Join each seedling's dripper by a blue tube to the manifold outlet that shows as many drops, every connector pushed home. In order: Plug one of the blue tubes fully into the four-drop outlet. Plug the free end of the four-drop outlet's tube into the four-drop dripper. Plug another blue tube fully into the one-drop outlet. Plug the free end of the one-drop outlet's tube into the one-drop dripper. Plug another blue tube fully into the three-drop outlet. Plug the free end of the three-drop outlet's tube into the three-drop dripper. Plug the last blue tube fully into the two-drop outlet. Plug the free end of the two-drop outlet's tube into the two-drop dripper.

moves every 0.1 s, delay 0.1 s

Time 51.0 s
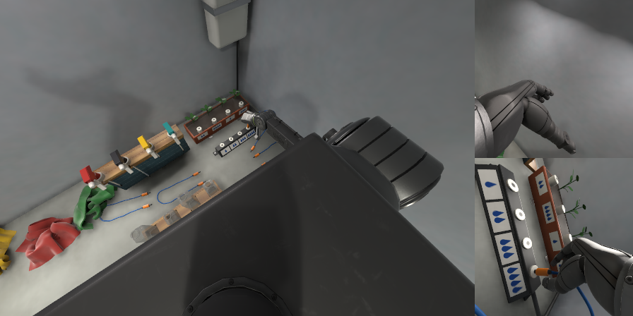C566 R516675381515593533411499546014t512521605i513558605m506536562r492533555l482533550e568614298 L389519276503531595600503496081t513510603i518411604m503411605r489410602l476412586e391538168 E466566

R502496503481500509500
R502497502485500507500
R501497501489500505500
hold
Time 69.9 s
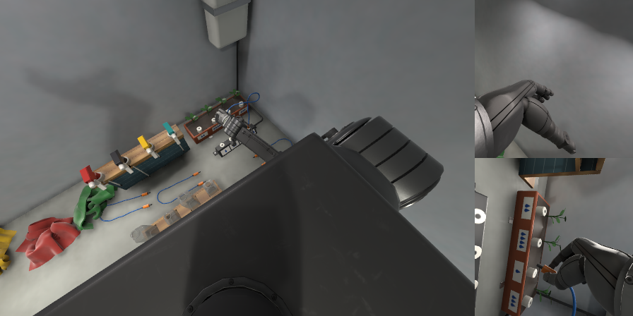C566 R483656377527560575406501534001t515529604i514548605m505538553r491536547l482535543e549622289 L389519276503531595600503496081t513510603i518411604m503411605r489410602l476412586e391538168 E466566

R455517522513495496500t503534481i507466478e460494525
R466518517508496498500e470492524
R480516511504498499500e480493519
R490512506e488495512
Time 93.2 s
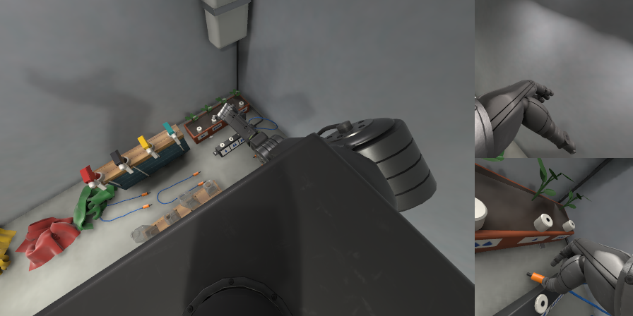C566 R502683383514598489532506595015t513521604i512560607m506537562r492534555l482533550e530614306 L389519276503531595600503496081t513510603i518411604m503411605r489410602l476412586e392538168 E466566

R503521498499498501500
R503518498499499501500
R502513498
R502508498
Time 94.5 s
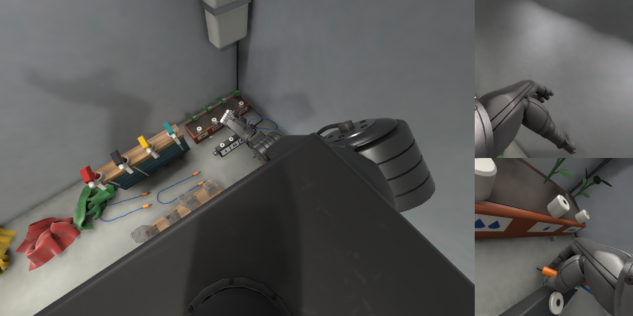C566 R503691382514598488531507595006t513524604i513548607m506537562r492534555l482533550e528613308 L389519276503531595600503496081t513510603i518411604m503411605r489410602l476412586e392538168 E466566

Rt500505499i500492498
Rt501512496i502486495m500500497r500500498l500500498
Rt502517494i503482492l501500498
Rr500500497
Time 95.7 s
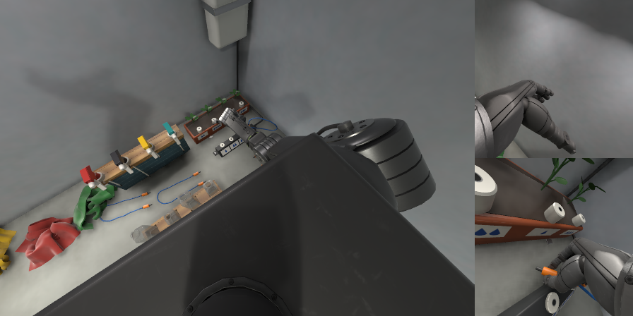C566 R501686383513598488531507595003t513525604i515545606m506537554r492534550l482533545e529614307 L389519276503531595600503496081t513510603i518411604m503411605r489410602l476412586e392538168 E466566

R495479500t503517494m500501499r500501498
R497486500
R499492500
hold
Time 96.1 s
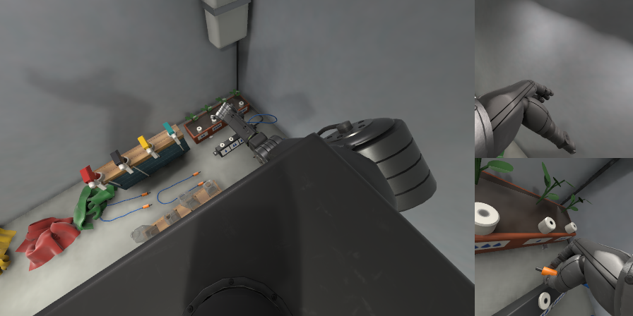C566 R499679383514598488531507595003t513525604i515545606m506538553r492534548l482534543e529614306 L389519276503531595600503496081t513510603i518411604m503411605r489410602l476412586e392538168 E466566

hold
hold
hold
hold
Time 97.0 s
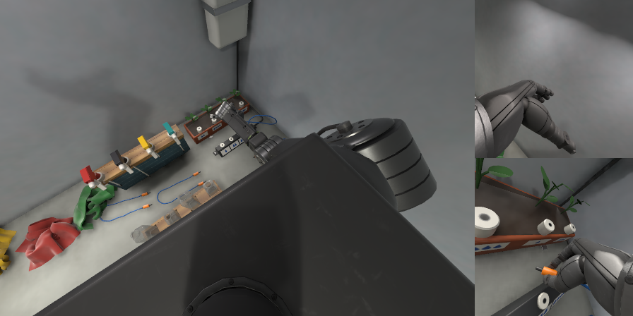C566 R499678383514598489530507595003t513525604i515545606m506538553r492534548l482534543e530615305 L389519276503531595600503496081t513510603i518411604m503411605r489410602l476412586e392538168 E466566

R494472499507487490500t504516495r500501499l500501499
R492470499509484488500
R490473498510482488500
R489477498510481488500t502517495i502482493r499501500
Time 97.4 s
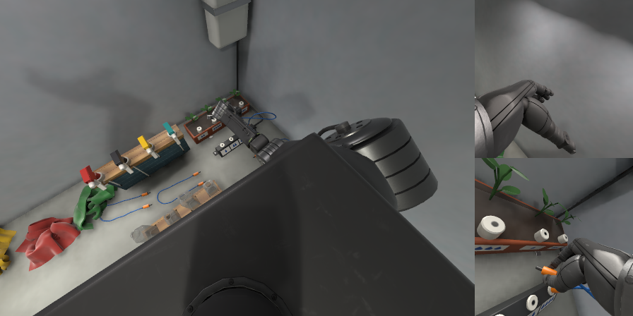C566 R497669383526597500516496599004t515525604i515545606m506538553r492535547l482535543e533616303 L389519276503531595600503496081t513510603i518411604m503411605r489410602l476412586e392538168 E466566

R489480498511481488500e512502499
R489483499511481488500
R489485499510480489500
R489488498510480489500
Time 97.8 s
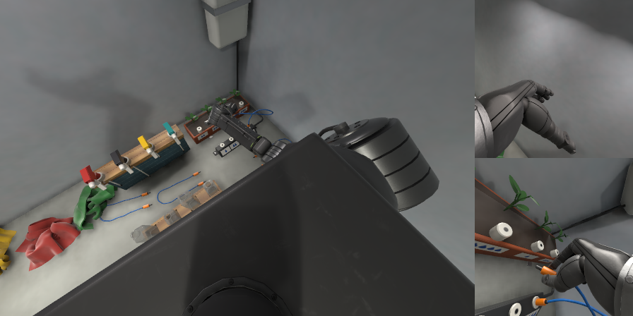C566 R493662383537591519492483598004t515524605i515544606m506538553r491536547l482535543e537617302 L389519276503531595600503496081t513510603i518411604m503411605r489410602l476412586e392538168 E466566

R489490498509480489500
R489491498509480489500
R488491499509479490500
R487493499509479490500
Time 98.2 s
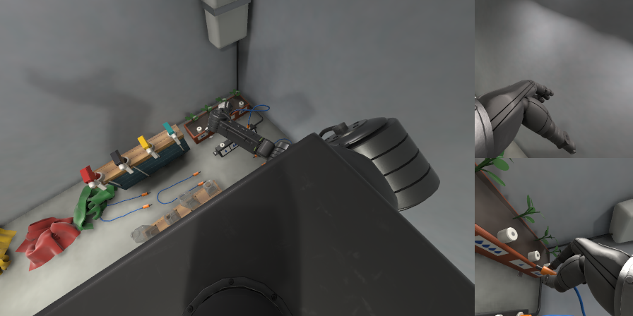C566 R489658383542583537467476591004t515524605i515544606m506538553r491536547l482535543e541617303 L389519276503531595600503496081t513510603i518411604m503411605r489410602l476412586e392538168 E466566

R487494499508479489500
R487496499507479489500i502485493
R487496500507479488500
R486498500507479488500
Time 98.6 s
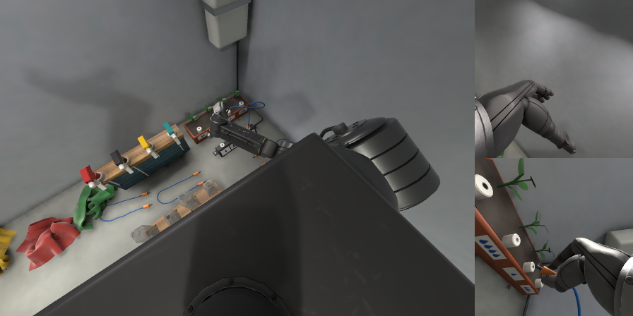C566 R485656384541574553446473580004t516524605i514544606m506538553r491536547l482535543e544617304 L389519276503531595600503496081t513510603i518411604m503411605r489410602l476412586e392538168 E466566

R485499500507480487500t500519494
R484501499507481486500
R483502500507481485500
R483505500508483485500t499517494i504482493
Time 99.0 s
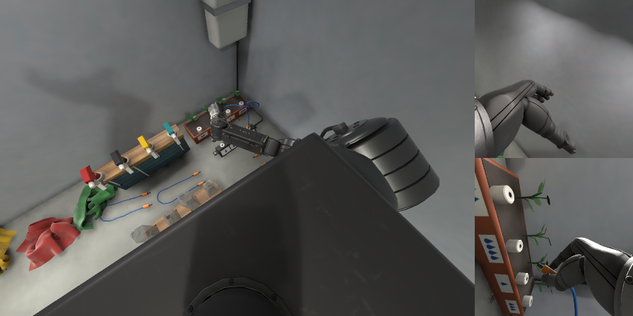C566 R479656384537561570423479560003t516526604i514545606m506538553r491536547l482535543e546615307 L389519276503531595600503496081t513510603i518411604m503411605r489410602l476412586e392538168 E466566

R483508500508484486500
R484509500508486488500
R486511500507488490500
R488513500506491492500t498516494
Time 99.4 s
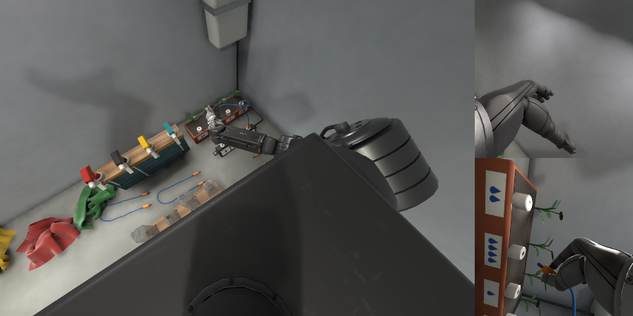C566 R473658385533550580412486545003t516526604i513546606m506538553r491536547l482535543e544614308 L389519276503531595600503496081t513510603i518411604m503411605r489410602l476412586e392538168 E466566

R490514500504494495500
R493513500502497497500
R496510500
R499506500
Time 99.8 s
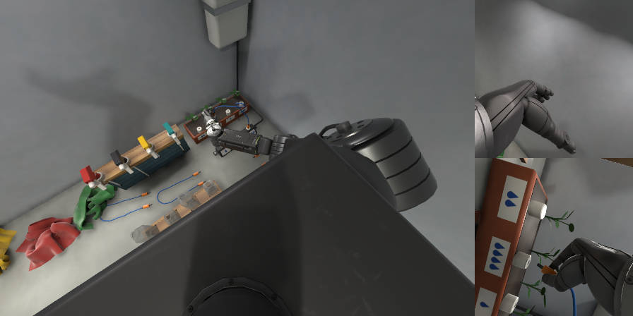C566 R469662385530543585408491537003t516525604i513545606m506538553r491536547l482535543e539614308 L389519276503531595600503496081t513510603i518411604m503411605r489410602l476412586e392538168 E466566

hold
hold
Rt497516494
hold
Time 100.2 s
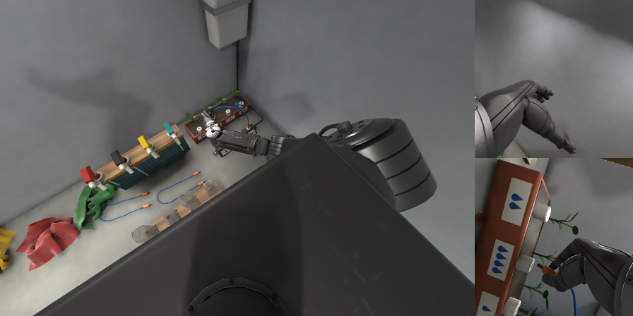C566 R469664385530543585407491537003t516525604i513545606m506538553r491536547l482535543e538614308 L389519276503531595600503496081t513510603i518411604m503411605r489410602l476412586e392538168 E466566

hold
hold
hold
hold
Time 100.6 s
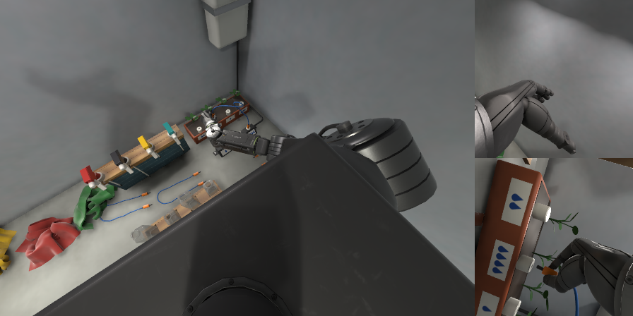C566 R469664385530543585407491537003t513525604i514545606m506538553r491536547l482535543e538614308 L389519276503531595600503496081t513510603i518411604m503411605r489410602l476412586e392538168 E466566

R501500500t500517494
R502502500
R502503501
R503504501
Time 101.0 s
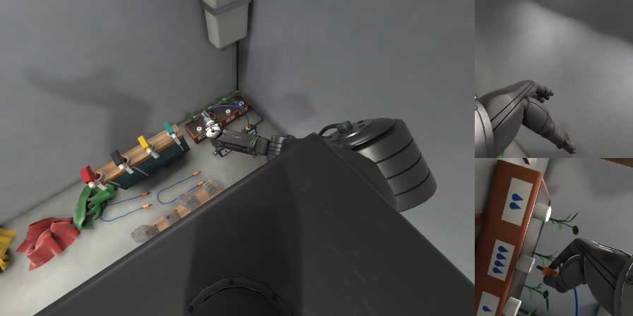C566 R469664385530543585407491537003t513525604i514545606m506538553r491536547l482535543e538614308 L389519276503531595600503496081t513510603i518411604m503411605r489410602l476412586e392538168 E466566

R503503501
R503502500
hold
hold
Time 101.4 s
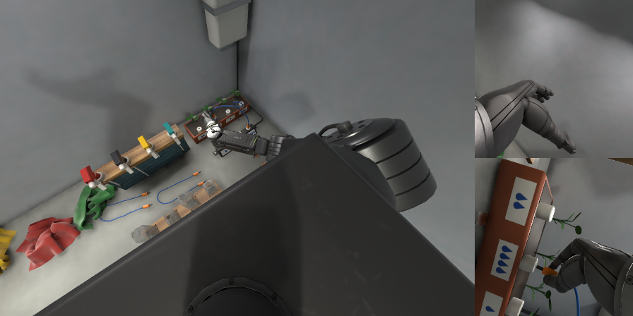C566 R469665386530543585407491537003t513525604i514545606m506538553r491536547l482535543e537614308 L389519276503531595600503496081t513510603i518411604m503411605r489410602l476412586e392538168 E466566

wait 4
R501500499
hold
hold
R501501499
R501502499
R501503499
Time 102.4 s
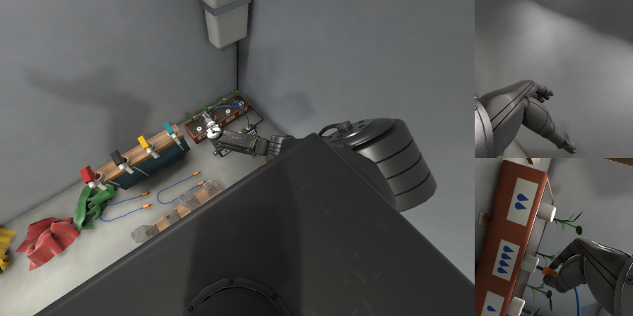C566 R469666385530543585407491537003t513525604i514545606m506538553r491536547l482535543e537614308 L389519276503531595600503496081t513510603i518411604m503411605r489410602l476412586e392538168 E466566

hold
R501501500t501517495
hold
hold
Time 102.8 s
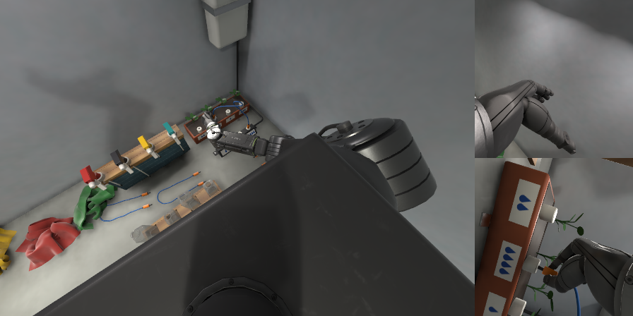C566 R469667385530543585407491537003t513525604i514545606m506538553r491536547l482535543e537614308 L389519276503531595600503496081t513510603i518411604m503411605r489410602l476412586e392538168 E466566

hold
hold
R501501500t503525490i505475488
R501502499t503529487i506471484
R501504499t504530486i507470483
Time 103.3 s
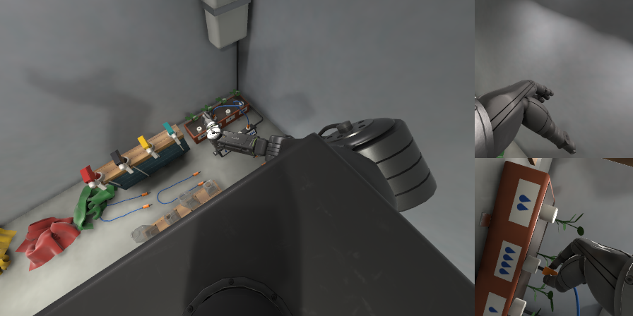C566 R469667385530543585407491537003t513526604i514545606m506538553r491536547l482535543e536614308 L389519276503531595600503496081t513510603i518411604m503411605r489410602l476412586e392538168 E466566

R501505499t504530486i506470483
R501507499
R501507499
R502507500
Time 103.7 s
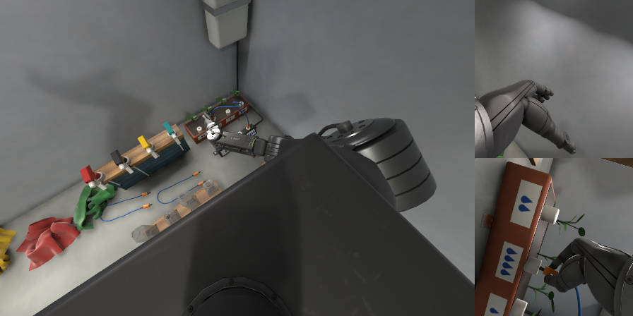C566 R469668386530543585407491537002t511527604i514545606m506538553r491536547l482535543e535614308 L389519276503531595600503496081t513510603i518411604m503411605r489410602l476412586e392538168 E466566

R502504500
hold
hold
hold
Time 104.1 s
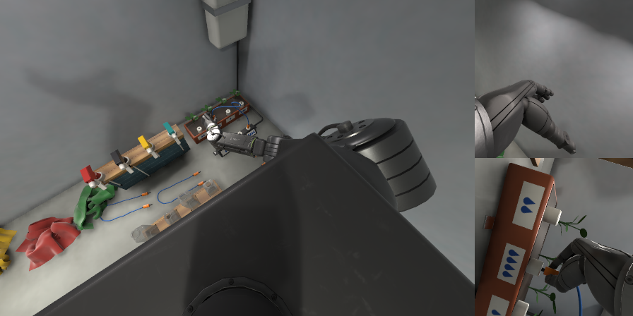C566 R469668386530543585407491537002t510527604i514545606m506538553r491536547l482535543e535614308 L389519276503531595600503496081t513510603i518411604m503411605r489410602l476412586e392538168 E466566

R502501500t508529487i507469483
R502499500t506522491i505476488
R503498500t502508498i502491497
Rt499500500i500501500
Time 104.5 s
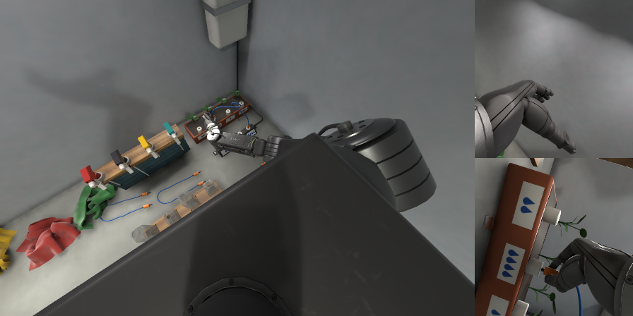C566 R469668385530543585407491537002t512527604i514546606m506538553r491536547l482535543e536614308 L389519276503531595600503496081t513510603i518411604m503411605r489410602l476412586e392538168 E466566

Rt499499500i500501500
Rt499498500i500501500
Rt499498500i499501500
Rt500495499i499506499m500500501r500499501l500500501
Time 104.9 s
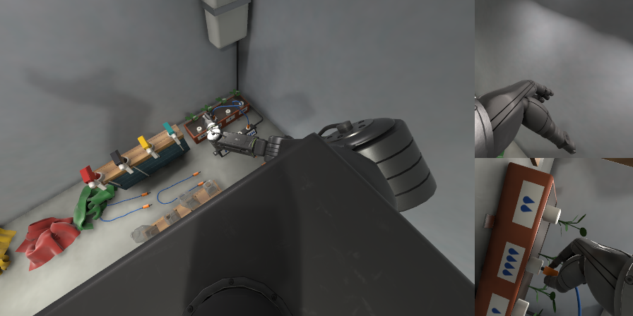C566 R469668385530543585407491537005t511525604i513548607m506538553r491536547l482535543e536614308 L389519276503531595600503496081t513510603i518411604m503411605r489410602l476412586e392538168 E466566

Rt501492500i499512499m500499504r500499504
Rt501494500i499510499m500499503r500499503l500499503
Rt501498501i500506500m500499506r500499506l501498505
Rt501502501i500501500
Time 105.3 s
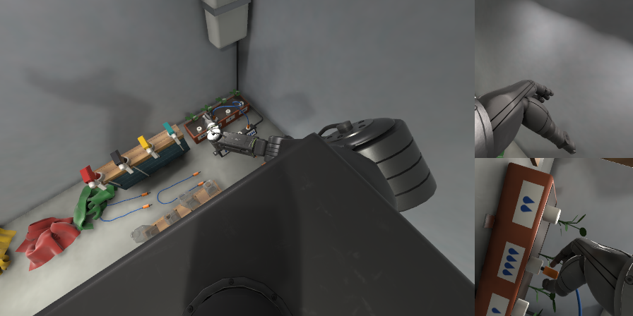C566 R469668385530543585407491537017t511518604i512558605m506537556r491535550l481534545e536614308 L389519276503531595600503496081t513510603i518411604m503411605r489410602l476412586e392538168 E466566

R501497499m500500504r500499504l500500503
R501495498r500500502l500500501
R501491498499501500500m500500502l500500501
R502488498496501501500t500501500e508499504
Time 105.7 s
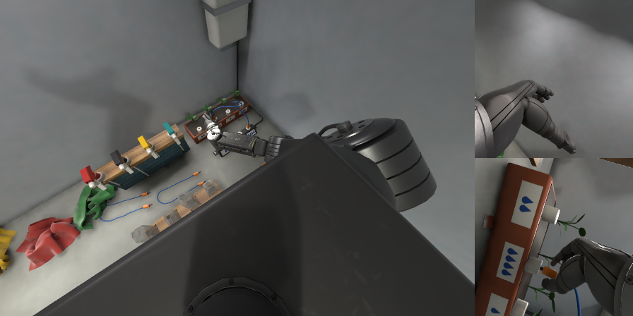C566 R469667385530543585407491537015t512520605i513559606m506536561r491534555l482533549e536614308 L389519276503531595600503496081t513510603i518411604m503411605r489410602l476412586e392538168 E466566

R502488499490503502500e508498506
R502491500485505503500l501500501e506496508
R501494501480505503500
R501495502479505502500
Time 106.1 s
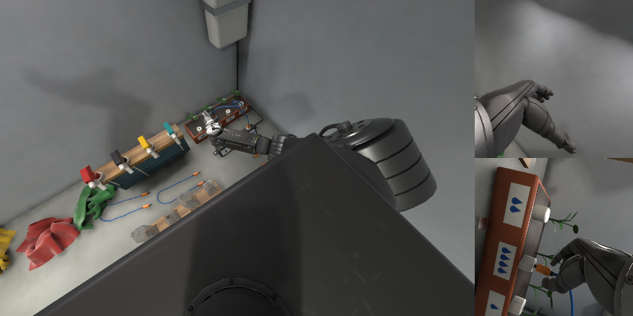C566 R469664384532553578409494541014t512520605i513559606m506536562r491534555l482533550e539613310 L389519276503531595600503496081t513510603i518411604m503411605r489410602l476412586e392538168 E466566

R500495502478503502500
R500494502477501502500
R501495502477499503500
R502495502477498504500
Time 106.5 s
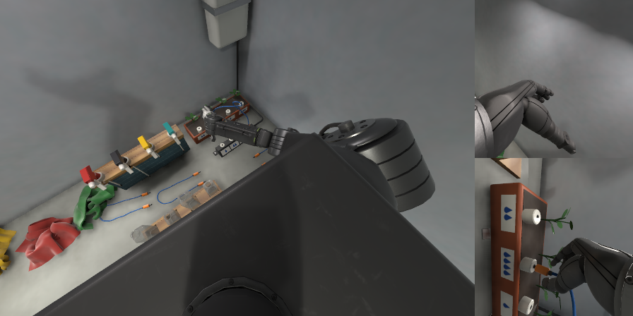C566 R469663385534570564411502545014t512520605i513559606m506536562r491534555l482533550e540611313 L389519276503531595600503496081t513510603i518411604m503411605r489410602l476412586e392538168 E466566

R502496502478496505500
R503496502478495506500
R503496502479493508500
R503496502480492509500
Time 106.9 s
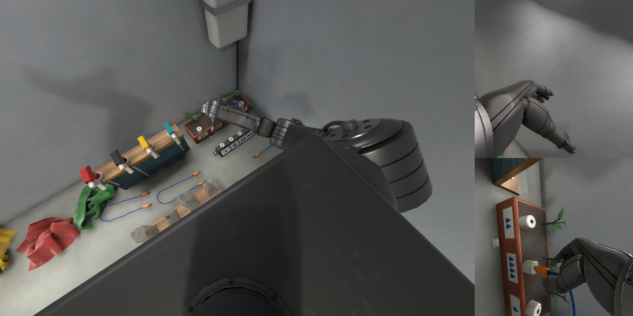C566 R469663385527587542408509539014t512520605i513559606m506536562r491534555l482533550e542605321 L389519276503531595600503496081t513510603i518411604m503411605r489410602l476412586e392538168 E466566

R502496502481492510500
R503496502481492511500
R503496502482492511500
R503496502484493511500
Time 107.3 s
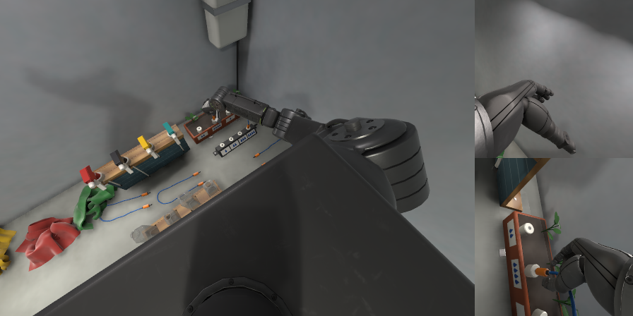C566 R470662385514596524404507528014t512520605i513559606m506536562r491534555l482533550e543601325 L389519276503531595600503496081t513510603i518411604m503411605r489410602l476412586e392538168 E466566

R502497501488495509500
R501498500492496507500
hold
R501499499498499502500
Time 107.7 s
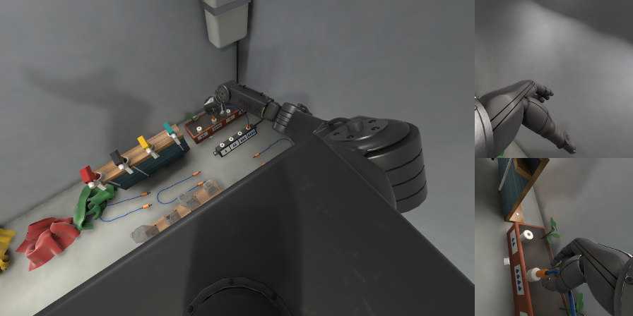C566 R470661385504599512402501522014t512520605i513559606m506536562r491534555l482533550e542599326 L389519276503531595600503496081t513510603i518411604m503411605r489410602l476412586e392538168 E466566

R501499499
hold
hold
R502500499t500502499i500497499
R503501499t501507499i501493499m500500499r500500499l500500499
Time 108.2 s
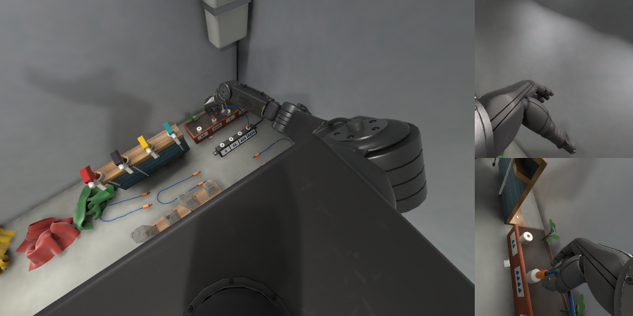C566 R470661385502599510402500521013t512521605i513558605m506536562r491534555l482533550e542599327 L389519276503531595600503496081t513510603i518411604m503411605r489410602l476412586e392538168 E466566

R504501499t500503500i500497500m499500500r501500500l500499500
Rt500503500i500497500
Rt500503500i500497500l500500501
Rt500504500i500496500
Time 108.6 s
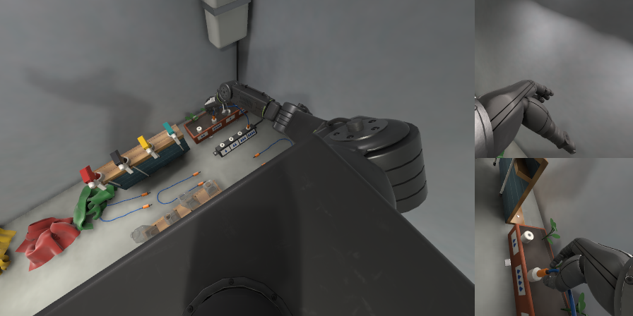C566 R470662385502599510402500521006t513525604i513553605m505536562r492534555l482532550e543599326 L389519276503531595600503496081t513510603i518411604m503411605r489410602l476412586e392538168 E466566

Rt500504500i500496500r499500500
Rt500504500i500496500
Rt500504500i501496500
Rt500504500i501496500
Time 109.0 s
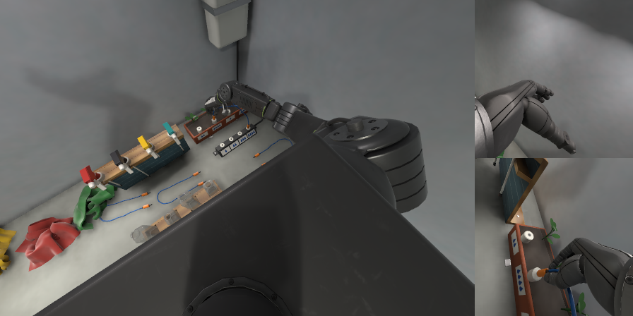C566 R470662385502599510402500521000t513530604i513549605m505536562r491534555l482533550e543599326 L389519276503531595600503496081t513510603i518411604m503411605r489410602l476412586e392538168 E466566

Rt500499500i501496500
Rt500501500i500499500
Rt500507498i500494498m501500499r500500499l500500499
Rt500508498m501500497r500500497l500500498
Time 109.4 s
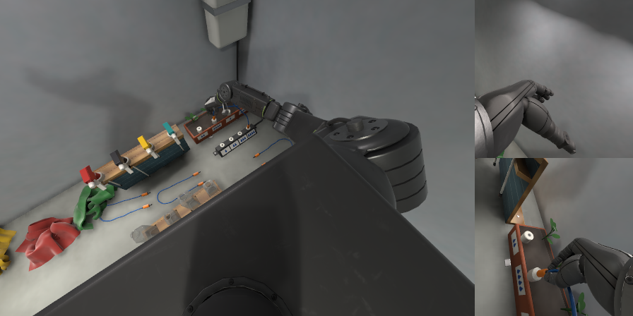C566 R470661385502599510402500521000t513530605i514547606m505536562r491534555l482533550e543599326 L389519276503531595600503496081t513510603i518411604m503411605r489410602l476412586e392538168 E466566

Ri501494498l501500498
Rm500500497l501500498
Rm500500497r500500498l501500498
Rr500500498l500500498
Rm500500498
hold
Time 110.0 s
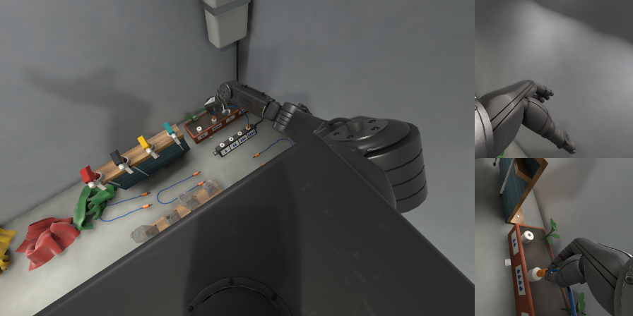C566 R470661385502599510402500521000t513531605i514547605m506536557r491534551l482533546e543599326 L389519276503531595600503496081t513510603i518411604m503411605r489410602l476412586e392538168 E466566

R500500499m500501499r500501499l500501499
R498501499
R497502499
R498504499
R499505499
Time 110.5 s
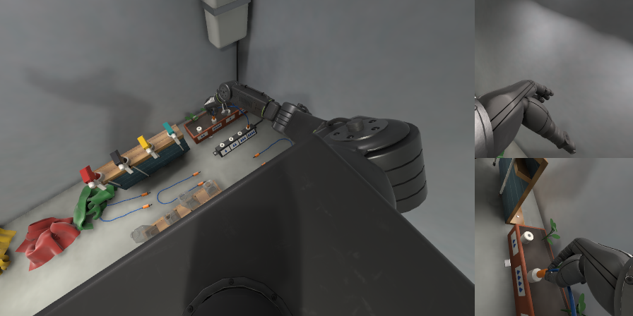C566 R469662385502599510402499521000t513531605i514547605m506537556r492534550l482534546e541599327 L389519276503531595600503496081t513510603i518411604m503411605r489410602l476412586e391538168 E466566

R501507499
R501507499
hold
hold
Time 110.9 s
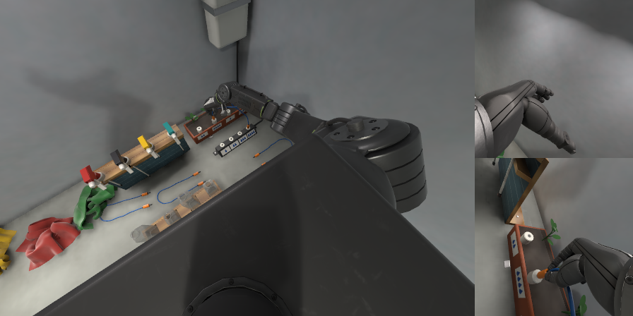C566 R469663385502599511402499521000t512531605i514547605m506537555r492534550l482534546e541600327 L389519276503531595600503496081t513510603i518411604m503411605r489410602l476412586e391538169 E466566

hold
hold
hold
hold
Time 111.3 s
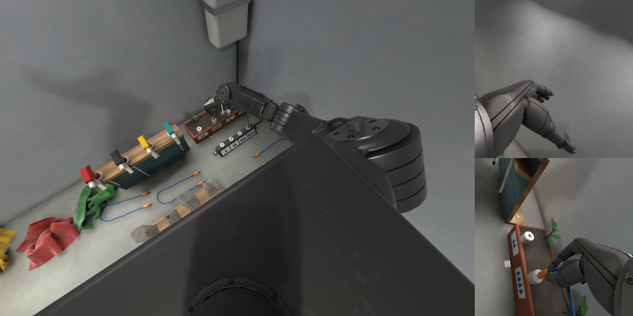C566 R469663385502599511402499521000t512531605i514547605m506537555r492534550l482534546e541600327 L389519276503531595600503496081t513510603i518411604m503411605r489410602l476412586e391538168 E466566

hold
R502505499t501509497i501492497r500501499
R503507499t501510497i501491497l500500499
R503510499t502509497i501492497
R503513499l501500500
R503514499r500500501
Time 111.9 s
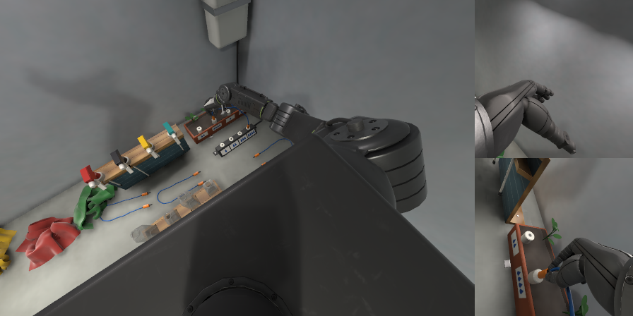C566 R469664386501599511402499521000t511531604i513547605m506537555r492535549l482534545e540600327 L389519276503531595600503496081t513510603i518411604m503411605r489410602l476412586e391538169 E466566

R503515499
R503514499
hold
hold
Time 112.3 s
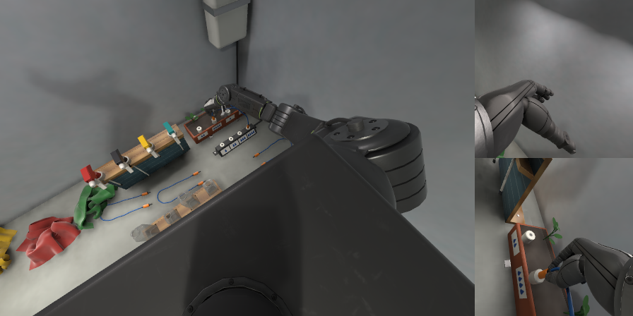C565 R468664386501599512402498521000t511531604i514547605m506537555r492535550l482534545e539600327 L389519276503530595600503496081t513510603i518411604m503411605r489410602l476412586e391538170 E466566

hold
R503508500
R503504500
R503500500
R503497500i501493498m500500502
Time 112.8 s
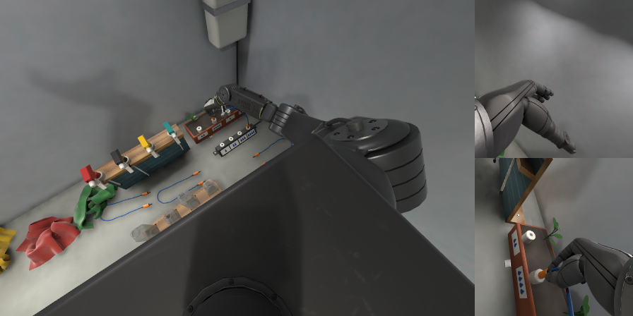C565 R469664386501599512402499521000t511531604i514547605m506537555r492535550l482534545e540600327 L389519276503531595600503496081t513510603i518411604m503411605r489410602l476412586e391538169 E466566

Rt502504499i501498499r500500501l500500501
Rt501494500i500507500m500498504r500498503
Rt501488500i499513500m500499504r500500503l501498503
Rt500487500i498513500l501498503
